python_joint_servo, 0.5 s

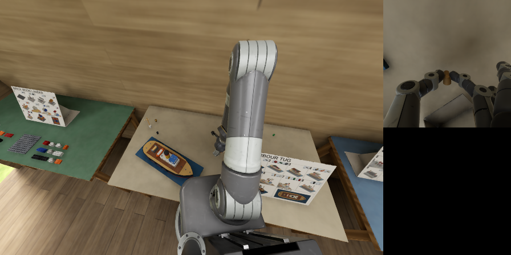R joints 8 38 -6 140 -32 -1 80, 384 -99 67, 4 -7 -100, 50 -86 8, 9, tips 0 -18 176, 30 107 170, 0 14 178, -30 105 171. Torso joints 888. Base. Camera 11 148 926, 57 -7 -82, -12 -99 0
arm.servo_j([0.141, 0.668, -0.108, 2.441, -0.556, -0.023, 1.390])
arm.gripper.move(0.009)
arm.move_thumb(0.000, -0.018, 0.176)
arm.move_index(0.030, 0.107, 0.170)
arm.move_middle(0.000, 0.014, 0.178)
arm.move_ring(-0.030, 0.105, 0.171)
torso.move(0.888)
base.move(0.000, 0.000, 0.000)

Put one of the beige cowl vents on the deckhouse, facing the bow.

arm.servo_j([0.142, 0.641, -0.088, 2.444, -0.555, 0.010, 1.386])
arm.gripper.move(0.000)
arm.move_thumb(0.000, -0.013, 0.174)
arm.move_index(0.030, 0.103, 0.173)
arm.move_middle(0.000, 0.008, 0.176)
arm.move_ring(-0.030, 0.103, 0.172)
